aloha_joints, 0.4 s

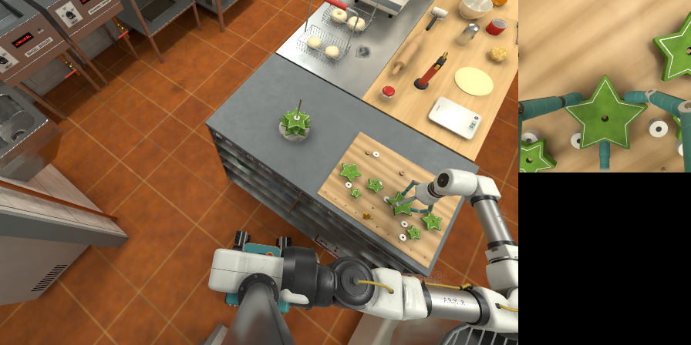R joints 84 96 -97 93 -91 76 3, 363 -580 29, 0 -1 -100, -100 10 0, 70, tips 0 -40 199, 34 17 199, -40 23 199. Torso joints 405. Base. Camera 41 -6 1024, 36 6 -93, 14 -99 -1
[1.462, 1.678, -1.691, 1.629, -1.584, 1.321, 0.049, 0.40, 0.000, -0.040, 0.199, 0.034, 0.017, 0.199, -0.040, 0.023, 0.199, 0.405, 0.000, 0.000, 0.000]

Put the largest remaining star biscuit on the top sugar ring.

[1.495, 1.640, -1.608, 1.674, -1.589, 1.440, 0.086, 0.31, 0.000, -0.032, 0.198, 0.023, 0.019, 0.198, -0.024, 0.013, 0.197, 0.405, 0.000, 0.000, 0.000]
